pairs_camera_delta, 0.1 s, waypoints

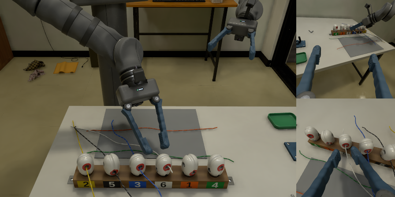R 18 114 616, 32 93 -19, -91 24 -35, 28. L 277 -162 857, -46 71 -54, -88 -27 40, 124. Camera 520, 0 -82 -57

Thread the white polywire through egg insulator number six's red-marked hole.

R: position x=-39 y=+1 z=+55 rotation rx=+3.6 ry=-18.2 rz=-10.1 | L: position x=+1 y=+0 z=+0
